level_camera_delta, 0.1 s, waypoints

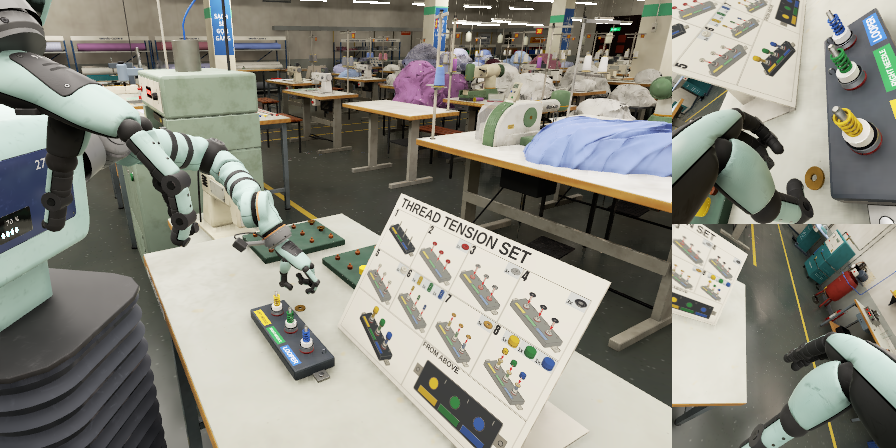R -154 112 292, 0 100 0, 99 0 -15, 81, tips 13 -10 103, 18 89 104, 3 90 105. L -84 495 853, 3 100 -1, -91 3 42, 19, tips 14 -17 91, 14 -61 92, 5 -37 62. Base. Camera 1336, 0 37 93, 100 1 0

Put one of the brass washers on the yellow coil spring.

R500500500500500500500 L500536500500500500501t500500500m500500500 B500500500
